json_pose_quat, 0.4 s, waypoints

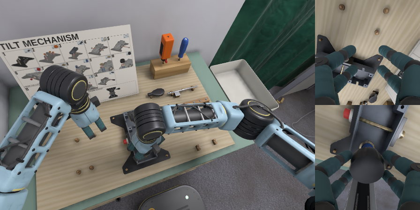R 388 112 112, -1 0 -100, 33 -95 0, 46, tips 19 -31 131, 19 31 131, -19 31 131, -19 -31 131. L 497 261 164, -2 -2 -100, 94 34 -2, 34, tips 19 25 131, 19 -25 131, -19 -25 131, -19 25 131. Base. Camera 253 182 692, 42 -25 -87, -33 -94 11
{"right": {"position": [0.388, 0.112, 0.112], "rotation": [0.001, 0.986, 0.165, -0.004], "gripper": 0.046, "thumb": [0.019, -0.031, 0.131], "index": [0.019, 0.031, 0.131], "middle": [-0.019, 0.031, 0.131], "ring": [-0.019, -0.031, 0.131]}, "left": {"position": [0.497, 0.261, 0.164], "rotation": [0.001, -0.574, -0.819, 0.012], "gripper": 0.034, "thumb": [0.019, 0.025, 0.131], "index": [0.019, -0.025, 0.131], "middle": [-0.019, -0.025, 0.131], "ring": [-0.019, 0.025, 0.131]}, "base": [0.000, 0.000, 0.000]}

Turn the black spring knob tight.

{"right": {"rotation": [0.001, 0.824, 0.567, -0.002], "gripper": 0.047, "thumb": [0.018, -0.032, 0.131], "ring": [-0.019, -0.032, 0.131]}, "left": {"rotation": [0.002, -0.574, -0.819, 0.011], "middle": [-0.019, -0.024, 0.130]}}
